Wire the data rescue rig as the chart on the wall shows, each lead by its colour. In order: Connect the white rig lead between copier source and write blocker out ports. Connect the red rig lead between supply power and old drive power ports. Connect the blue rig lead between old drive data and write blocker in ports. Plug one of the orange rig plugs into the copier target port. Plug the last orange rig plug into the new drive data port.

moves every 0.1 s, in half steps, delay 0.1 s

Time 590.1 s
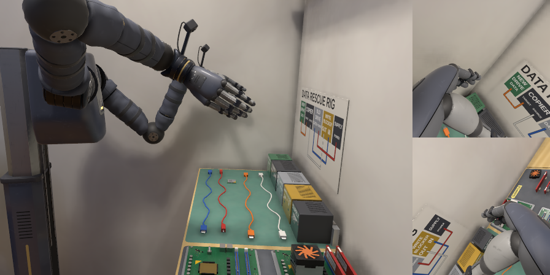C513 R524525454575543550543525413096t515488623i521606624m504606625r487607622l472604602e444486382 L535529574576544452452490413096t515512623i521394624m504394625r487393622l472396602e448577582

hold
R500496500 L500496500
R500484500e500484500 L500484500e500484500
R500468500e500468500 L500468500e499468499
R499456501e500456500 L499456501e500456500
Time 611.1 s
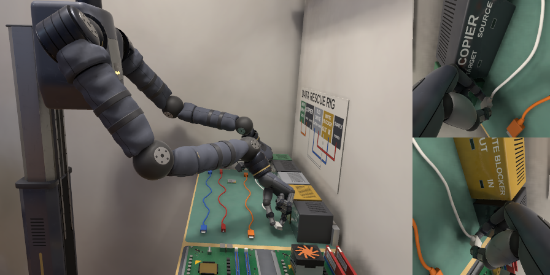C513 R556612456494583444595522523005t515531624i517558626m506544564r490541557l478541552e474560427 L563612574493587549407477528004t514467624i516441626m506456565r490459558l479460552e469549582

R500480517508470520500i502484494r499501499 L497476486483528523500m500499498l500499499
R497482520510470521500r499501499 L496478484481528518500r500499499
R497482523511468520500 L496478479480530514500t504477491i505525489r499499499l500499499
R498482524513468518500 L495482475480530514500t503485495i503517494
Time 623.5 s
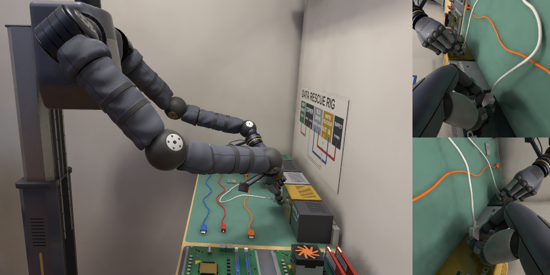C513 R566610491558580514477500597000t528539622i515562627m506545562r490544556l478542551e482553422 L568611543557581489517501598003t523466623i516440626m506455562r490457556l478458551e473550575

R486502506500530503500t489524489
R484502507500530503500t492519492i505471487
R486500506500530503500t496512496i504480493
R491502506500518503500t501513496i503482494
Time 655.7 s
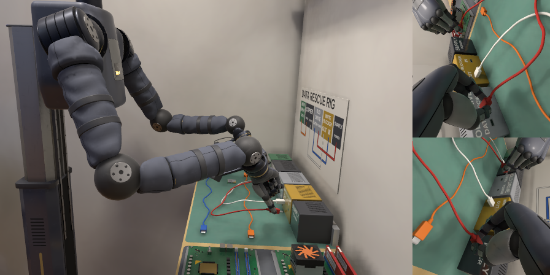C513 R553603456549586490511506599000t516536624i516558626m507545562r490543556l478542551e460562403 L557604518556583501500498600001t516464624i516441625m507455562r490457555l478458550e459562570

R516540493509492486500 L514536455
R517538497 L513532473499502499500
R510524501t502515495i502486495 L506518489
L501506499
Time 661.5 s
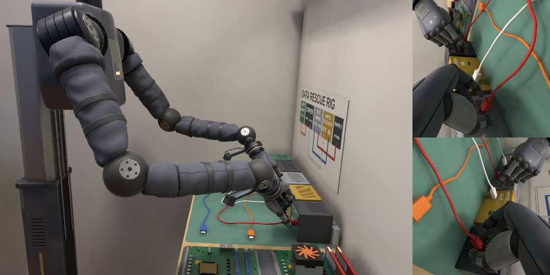C513 R562610455557582497506500600017t515525624i515570625m506544569r490541564l478540558e463561404 L565610510558582497505500600017t515476624i515431625m507456573r490460563l478461558e468560561

R463470505500526511500m500500502r500499501l500500501 L456470544500470500500r500500502
R462476507498532513500m500500502r500499501 L456476549500464500500r500500502
R459480507497534511500m500500502l500499501 L457480551500464500500
R459484507497534511500m500500502 L457484553500462500500
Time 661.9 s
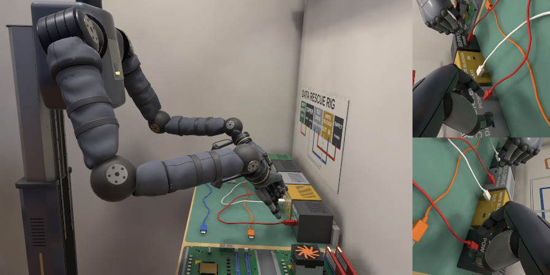C513 R554604456549586487523501597016t515525624i515569625m506543572r490540565l478540559e457564403 L556603519557582508487500599017t515476624i515431625m506457574r490460565l479461560e455564570

R456486507497534508500m500500502 L457488553500462500500
R455488508496534507500l501500500 L457490553500462500500
R453490507496536507500 L459492555500464500500
R453490507494536506500 L459494555500464500500
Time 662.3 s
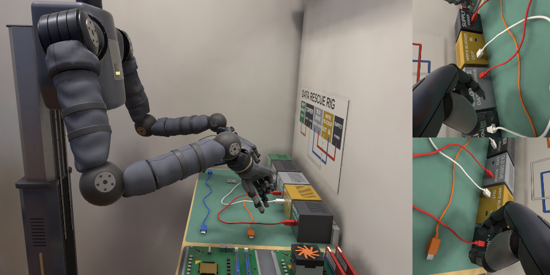C513 R544601457539588474547506588016t515525624i515569625m506543574r490540566l478539560e449568409 L546600531553582523460500592017t515476624i515431625m506457574r490460566l479461560e441568572

R453494507493534504500 L459496555501462501500e438516477
R453496507493534504500e466514537 L459496555501462501500e441514471
R453496507493536501500e474508522 L459498555501464501500e444512471
R453498507493536499500e479506513 L460500556500464500500
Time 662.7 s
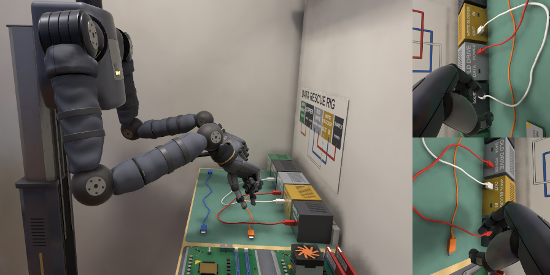C513 R534599458527588462568511573016t515525624i515569625m506543574r490540566l479539559e441572417 L537599544544582536436500577017t515476624i515431625m506457574r490460566l479461560e428571569

R452500505493534499500e482504510 L460500556500462500500
R452500505494534497500e483504508 L460500556501462501500e456504476
R452502505494534497500e486504508 L460502556501464501500e463498494
R453504507494534494500e489502508 L461504558503464500500e466498494
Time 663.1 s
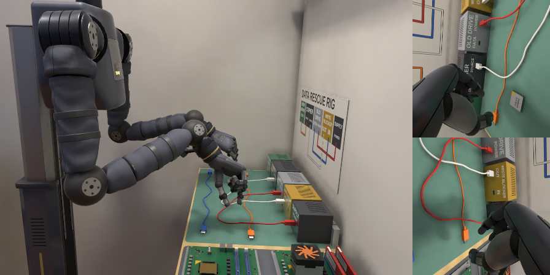C513 R523599459517586452585513552016t515525624i515569625m506543574r490540566l479539559e436573419 L528599557532582547417500556017t515476624i515431625m506457574r490460566l479461560e417573563

R453506507494534494500e490502507 L461506558501462499500e469498497
R455510505496534493500e490502507 L460508556500462500500e472496500
R456512504496534490500e489502508 L461508558501464501500e476498493
R458516505497534489500e480502517 L463512556501464501500e480496500
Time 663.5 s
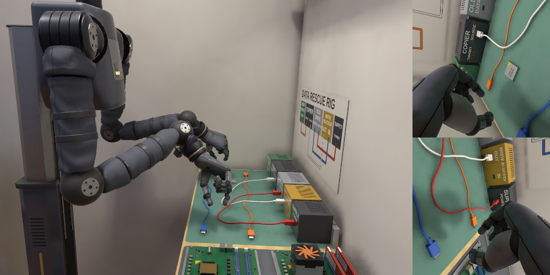C513 R513600459508584446594510531016t515525624i515569625m506543574r490540566l479539559e434574420 L520600568520582553406501535017t515476624i515431625m506457574r490460566l479461560e410572563

R463520505497532489500 L466520553500464500500e483496500
R475522503497524491500 L476522541500472500500e489500491
R487518501499516493500 L486522523500482500500e497502494
R494512500499508496500 L494514508501490501500e501500501
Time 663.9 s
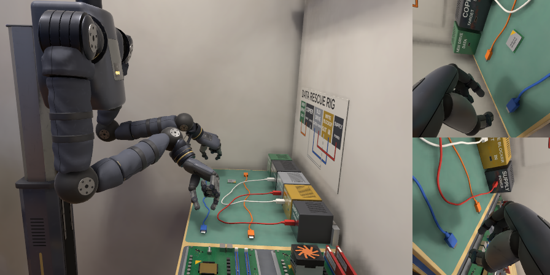C513 R504604460502582443600502506016t515525624i515569625m506543574r490540566l479539559e429574424 L511604581504582557400500507017t515476624i515431625m506457574r490460566l479461560e406571562

hold
hold
hold
R501520499501504501500 L500520497
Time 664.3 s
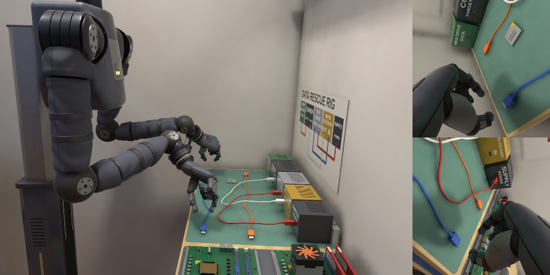C513 R504605460501582442600500502016t515525624i515569625m506543574r490540566l479539559e428575425 L510605582501582557400500503017t515476624i515431625m506457574r490460566l479461560e406571562

R504542496501508501500 L501542496
R503552494500510500500 L500554497499502499500
R501550499500508500500 L500550500e497498508
R500540500 L500540500e500498511
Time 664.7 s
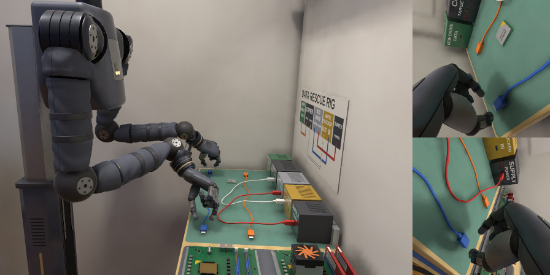C513 R504613460498582443600500497016t515525624i515569625m506543574r490540566l479539559e428575427 L510613582502582557400500503017t515476624i515431625m506457574r490460566l479461560e405572561

R500526500 L500526500
R500514500 L499514499
hold
Lt501499500
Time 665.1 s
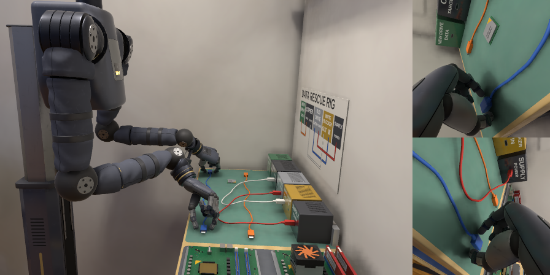C513 R504619460497582443600500495016t515525624i515569625m506543574r490540566l479539559e428575428 L510619582502582557400500504017t515476624i515431625m506457574r490460566l479461560e405571562

R499502499500500500500 L500502500t501493499i501507499m500500499r500500499l500500499
Rt500503500i500496500 Lt502486497i502514497m500500497r500500497l500500497
Rt500504500i500495500 Lt503476493i504523493l501500497
Lt503475491i504525490m500500497r500500497
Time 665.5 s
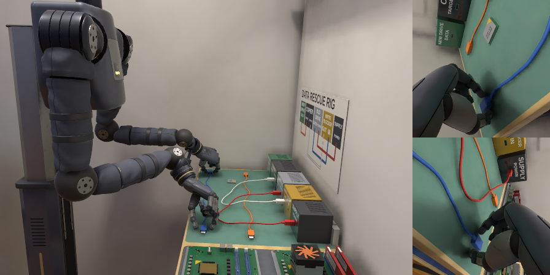C513 R504619460497582443600500495016t515525624i515569625m506543574r490540566l479539559e428575428 L510619581503582557400501504008t515469623i516436624m506457572r490460565l479461559e405571562

Rt501504500i501494500 Lm500500497r500500497l501499497
Rt501504500i501494500 Lt503477491i504524490m500500497
R500504500i501493499 Lt502484494i503518494m500500497r500500497l500500498
Rt500503500i501492499 Lt502482493i503519493m500500497r500500497l500500498
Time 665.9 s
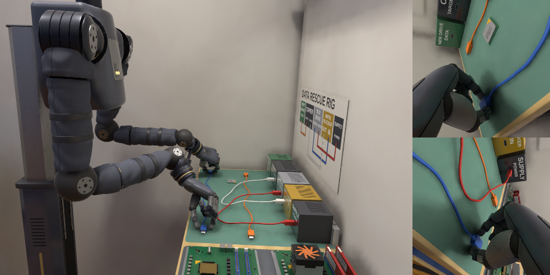C513 R504619460497582443600500495009t515530624i515565626m506543574r490540566l479539559e428575428 L510619581503582557400501504003t515466623i516439624m506456568r490460561l479460555e405571562

Rt500503500i501492499 Lt503479492i504521491m500500497l500500498
R497504500t500504500 Lt503476490i504524489m500500497r500499498l500499498
Rt501510497i502488496m500500499r500500499l500500499 Lr500499498
Rt502521492i504477490m500500497r500500497l500500497 Lt503474490i503526489m500499498l500499499
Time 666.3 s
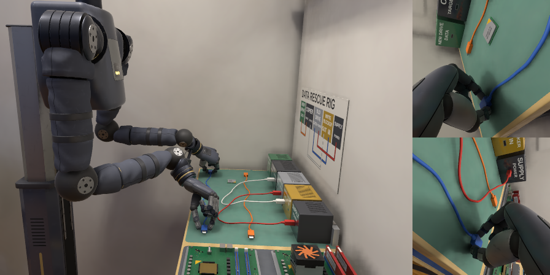C513 R504619460498582443600499495006t515532625i515562626m506543574r490540566l479539559e428575428 L510619582503582557400501504003t515466623i517439624m506456565r490460558l479460553e405571562

Rt504529487i506469485 Lt506474490r499499499l500499499
R499502499m500500497r500500497l501500497 L499506499500500503500
R497492500500494506500t504529487i506469485m500500497r500500497l501501498 L500486503503502506500t510473489r500499499l500499499
R497480500497490511500m500500497l501501498 L501464501506506511500
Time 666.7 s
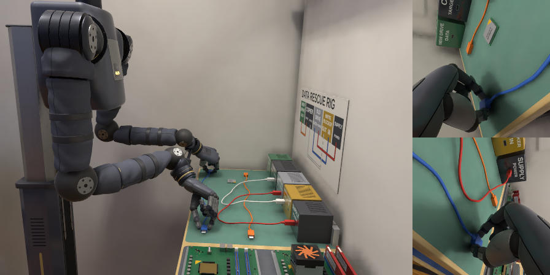C513 R504619460498582443600500495003t515534624i515561625m506543571r490540563l479539556e428575428 L510619581502582557400500504003t511466623i517440624m506455563r490458557l478459551e405571562

R501470501497482517500t503525489i505472487m500500497r500500497l500500498 L506444500508514517500t507480492i502519492r500499499
R503466500496476521500t502517494i503480492m500500497l500500498 L510436499510520521500t505488496i501511496m500499499r499499499
R503466500496472524500t501512496i502485495m500500497r500501497l500500498 L518432496508522526500
R504466501497472525500m500500497l500501498 L531434495505522525500t501488496r500499500
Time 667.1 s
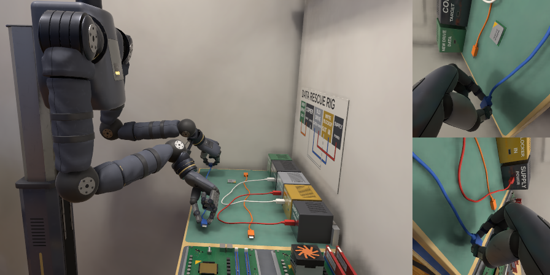C513 R504613460496580440599511508003t515534624i516561625m507544567r490540559l479540554e430575425 L511608582499579562401488513004t517467623i516439625m506455563r490457556l478458551e409571568

R508464500498472524500m500500497 L545444492504524524500
R510464499498472524500m500501498r499501499l500501499e535494485 L558454488501526521500t499490497i501511497
R513464499501470524500 L567466482498528518500m500500501
R517464500503470523500 L569476476494530517500t500486495i502514495
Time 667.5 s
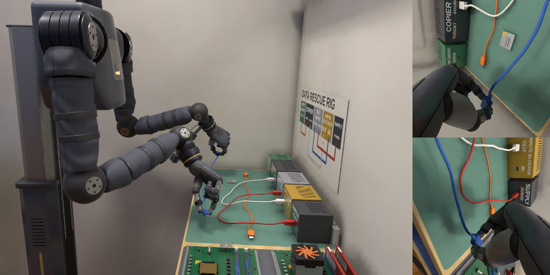C513 R505606460494578438593527526004t515533624i515561626m507544564r491541557l479541552e436574423 L518597580496576565408472527005t518466623i516439625m506454562r490457556l478458551e426569575

R523466497503470523500m500501499r500501499l500501499 L568486472493532516500t500488496i502513495
R530466499505470523500 L565490469491532511500t501485495i503516494
R537470500508470520500e555486488 L560496464490532507500t501482494i503518493
R541474499510470518500e564480474 L554502458487532504500t501479492i504521492
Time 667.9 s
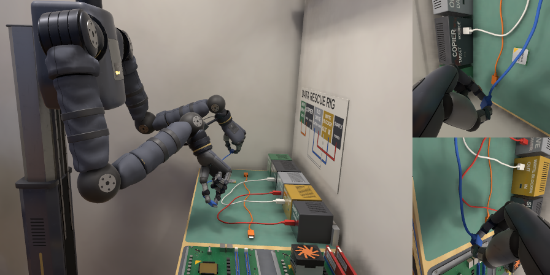C513 R509599459495578438579541546005t515533624i515561626m507545563r490542556l478542551e445572421 L533592575501578562421463548005t517467623i516439625m506455563r490457556l478458551e443565577

R548480498511470517500e561476474 L547506454486532503500t501476491i504524490
R552482499514470514500t502515495i503483494r500501500 L541506451486532500500t502474489i505527488
R555486502517468511500t502518494i503481493 L531508449487532498500
R557490503518468507500t503521492i504478491 L526510452486532497500t506473488i500528486
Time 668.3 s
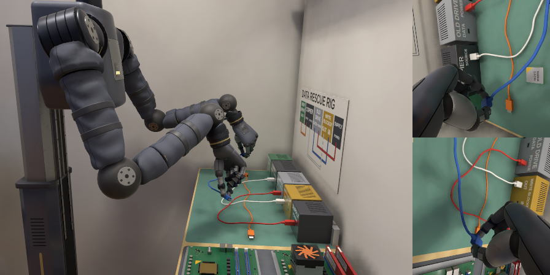C513 R519594460498582443560547565005t515533624i515561626m507545562r490542556l478542551e458567417 L545593565512584553436466569004t515466623i521440625m506454563r490457556l478458551e453563575

R558496505520468503500t503524491i505475490 L523510452486530494500t506475490i503524489
R561500508521470499500t503527489i505472488 L517512452484530493500t505479492i504520492
R559504509521472493500t504529487i506470485 L514512452486532491500t504487496i499514495m500500499
R555508513521472487500 L513512456487532490500
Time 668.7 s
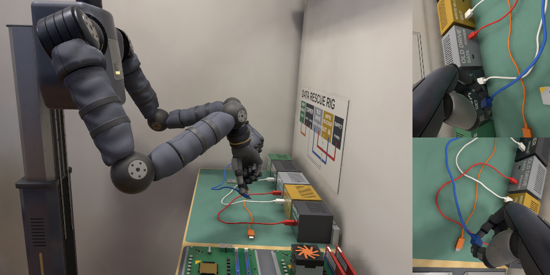C513 R534592461508590457537537585004t515533624i515560626m507545562r490543556l478542551e465563415 L551596553528588538456476586003t514465623i522440625m506454563r490457556l478458551e456562574

R549512519521474482500 L512514458487530490500t505489497i498513496
R544516522521476479500 L509514458486530489500i501512496
R537522523519478476500 L507514459487530487500t502487496m500500501
R531526526516478473500 L505516462489530486500
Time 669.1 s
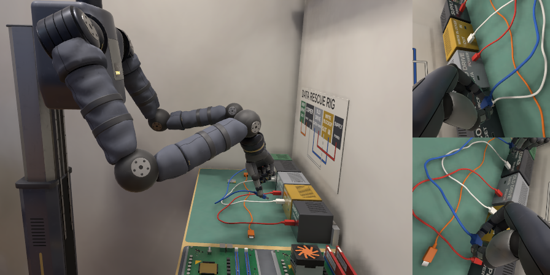C513 R546595466525594475522519595004t515534624i516560625m507545562r490543556l478542551e467562413 L555599542542588522476488596005t518467624i516439625m506455562r490457556l478458551e456562573

R524528527516480470500 L506516463489530486500e500506489
R520530526514482469500 L506518463489528486500t500487496
R520538526512486472500 L512528455490524487500
R521544524509490475500 L513536448493518490500
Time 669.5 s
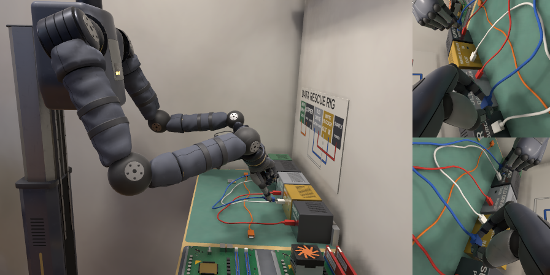C513 R552601472547588491510505599004t515534624i516560625m507545562r490543556l478542551e463564413 L557602534554584504497497600005t518467624i515439625m506455562r490457556l478458551e456563571

R521548519506494486500t504526489i505473488 L516538459
R518542510t504529487i506471486 L514536475t499488496
R511522506t503527489i505473488 L509522489
Rt502520493i504480492r500500499
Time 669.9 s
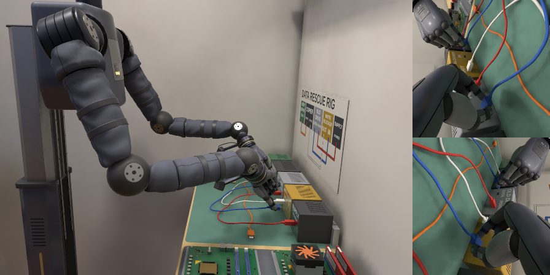C513 R557610476557582497505500600004t515534624i516560626m507545562r490543556l478542551e463565416 L560610525557582497505500600005t517467624i515439625m506455563r490457556l478458551e460563565

R499498501t501513496i502486495
hold
R500500500t502514496
hold
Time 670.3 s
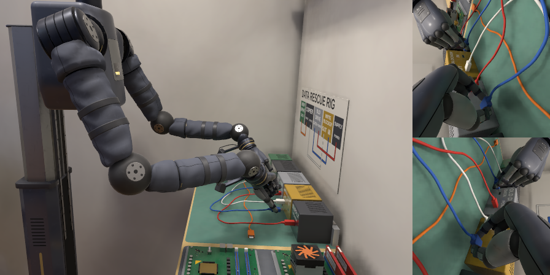C513 R558611477557582497505500600005t515533624i515560626m507545562r490543555l478542551e463565416 L560611524557582497505500600005t515467624i515439625m506455563r490457556l478458551e460563564

R503500500 L503500500500502500500
R508498500499500499500 L507498501
R513498502 L511498500503502500500
R516500502e510496513 L514500500
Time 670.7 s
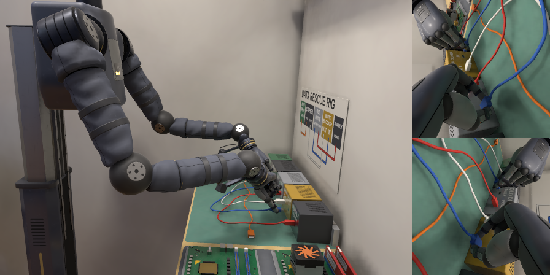C513 R559611477557582497505500600005t515532624i515560626m507545562r490543555l478542551e464565416 L561611524557582496505500600005t515467624i515439625m506455563r490457556l478458551e461563564

R516500499e511496511 L516500499500502500500
R514500497500498500500 L514500500
R514500497500494500500 L514498500500506500500
R514500497500492500500 L514498500500510500500
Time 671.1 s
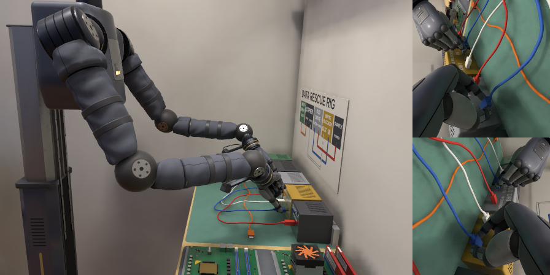C513 R562611477557582497505500600005t516532624i515560626m507545562r490543555l478542551e466564418 L564611524557582496507500600005t516467624i515439625m506455563r490457556l478458551e465561563

R514500494500492500500t500518494i503483494 L516500502500508500500t500485495i503516495
R513502496t500521492i504480492 Lt499482494i503519493
Rt499523491i504477491 Lt499479492i504522491
Rt499526489i504474488 Lt499476490i504524489
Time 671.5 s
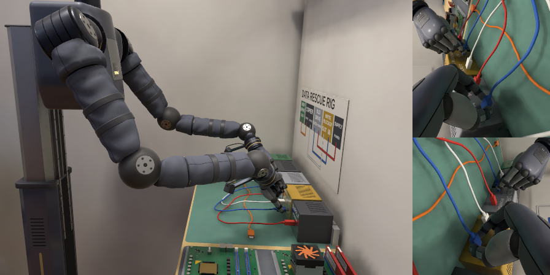C513 R563611477557582500500500600005t518533624i516560626m507545562r490543555l478542551e469562418 L565611524556582493512500599004t517466624i516439625m506455563r490457556l478458551e468559563

Rt500528488i504471487 Lt500474489i505527488
Rt500529487i505470485 Lt500472488i503528487
Lt500473488
Li505528487
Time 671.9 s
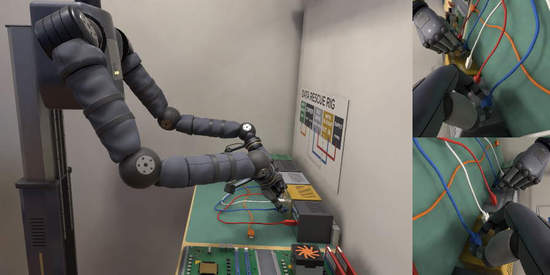C513 R563611477557582500500500600004t518534624i515560626m507545562r490543555l478542551e469562418 L565611524556582493512500599004t517466624i516439625m506455563r490457556l478458551e468559563

hold
R514502494500496500500 L513502502500504497500
R520502492500488500500 L520504503500512497500
R524502490499484499500t498528487 L525504503500516500500
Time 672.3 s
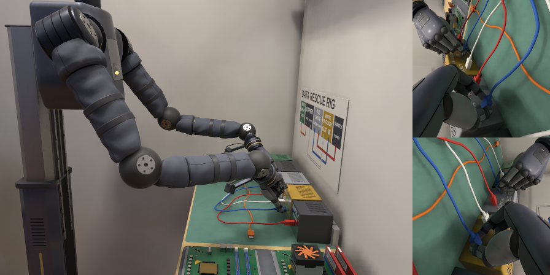C513 R563611477557582501498500600004t518534624i516560626m507545562r490543555l478542551e469562418 L565611525557582493513500599004t517465623i517439625m506455563r490457556l478458551e468558563

R528502489500486497500 L527504502500516500500
R528504489501490499500 L528502500500510500500
Rt499527488 L525502500501504499500
R520504494499504499500 L520504497500496497500t500473488
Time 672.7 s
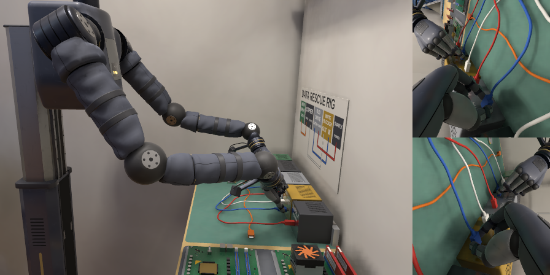C513 R564611476556582507487500599003t520536623i515562626m507545562r490543555l478542551e473560418 L566611525555583487524500597003t519465623i517439625m506454563r490457556l478458551e474554562

R511504497499514499500 L507506496499486499500
R507504499500516497500 L503504497500484500500
R509504497501510499500
L504502499
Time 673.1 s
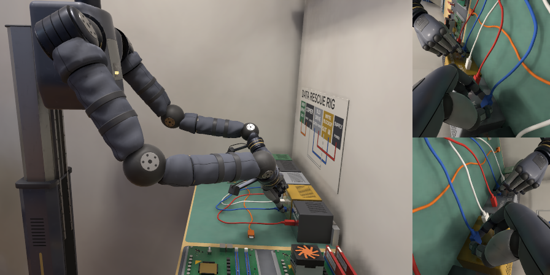C513 R564611477557582504493500600003t520536623i515562626m507545562r490543555l478542551e471561417 L567611525556582490518500598003t518465623i517439625m506454563r490457556l478458551e471557562

hold
hold
hold
R506502497t499514495i503483494 L503500500t500486495i501515495
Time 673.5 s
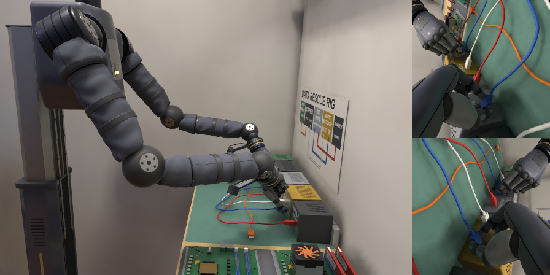C513 R564611477557582504494499600003t520536623i515562626m507545562r490543555l478542551e470561417 L567611525556582491517500599003t518465623i517439625m506454563r490457556l478458551e471557562

R501500499500500500500t501500500i500499500 Lt501500500i500501500
Rt500499500i500501500 L501500501t500502500i500499500
Rt500498500i499502500 L501500501t500502500i501498500
Rt500497500i500503500 Lt500503500i501497500
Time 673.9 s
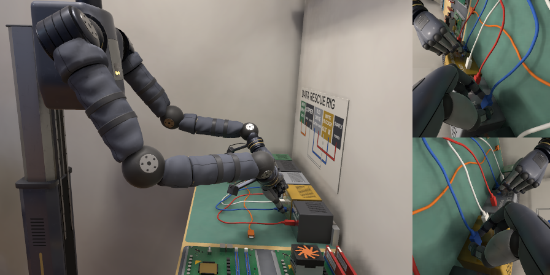C513 R564611476557582504494500600006t520534623i515564626m507545562r490543555l478542551e470561417 L566611525556582491517500599007t518467624i516437626m506454563r490457556l478458551e470557563

R499502501t498495500i500504499m500500502r500499502l500499501 L499500499t500503500
R489504503500506497500t497494500i500503499m500497504r500498506l501497503 L490504499500494497500i500498500
R477506503500512494500t496496501i500501500m500498508r500499504l500499504 L479506498499488496500t499503500m500501504r500502504l500501503
R470506501499514493500m500498508r500497504l500499503 L473506498499484496500t498503501i498500500m500502507r500501503
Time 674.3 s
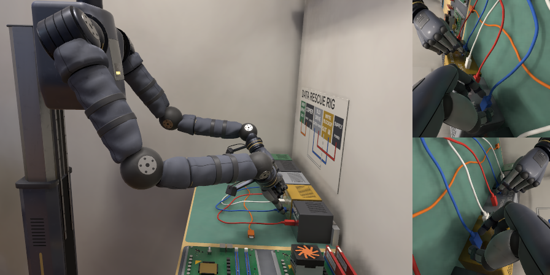C513 R563612477558582502497500600012t518529624i515568625m507544565r490541559l478540553e469562417 L565612525557582493514499599011t518470624i517434626m506455563r490457556l478458551e469558563

R473502501499512493500i500499500m500500503r500499505l500499506 L475502497499486496500m500502507r500502507l501502506
R484502501500508497500m500500502 L484502498500492497500i499500500m500501506r500501504l500501503
Rt499500500m499500502r500501503l501500504 Lt499500500m500500505r500500504l500500503
R500502500r500500502 Lt499500500m500500502r500500502l500500502
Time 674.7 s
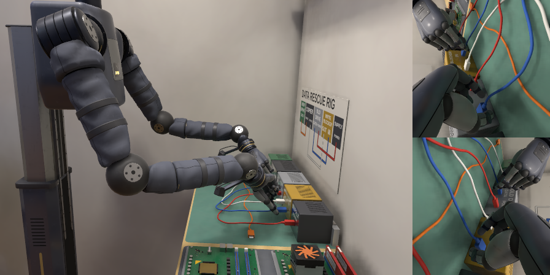C513 R558612477561580497505500600013t516527625i515567626m507543571r490540565l478539559e462566416 L561612524560580497506500600013t516473625i515433626m506457571r490459562l478460556e461563564

Rm500500502 L501502499500500500500m500499502r500500502
R499500501499502499500t500504500i500495500m500501502 Lt500495500i500505500r500501503l501501503
R499500504500508494500t500505500i501490500 L499498499499498499500i500506500l501501502
R499502507500514494500t500505500i500494500 L499500499499496499500t500495500i500506500
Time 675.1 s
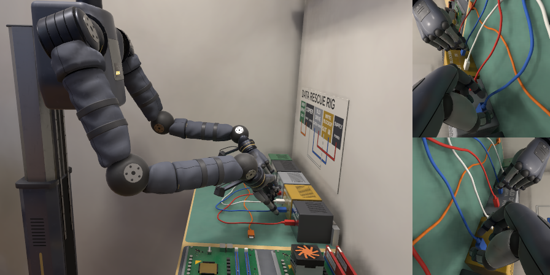C513 R558612477561579496506500600010t515529624i515565626m506543574r490540566l479539560e461566417 L562612524560580497505500600010t515471625i515436626m506456574r490459565l478461559e461563564

R499502504499512496500t500505500i501494500 Lt499495500i500506500
Rt500504500i500497500 L500500500t499496500
Rt500502499i501496499 Lt500498499i501504499
R501500499501498501500t501511497i502488496m500500498r500501498l500500498 Lt501489497i502512496m500500498r500500498l500500498
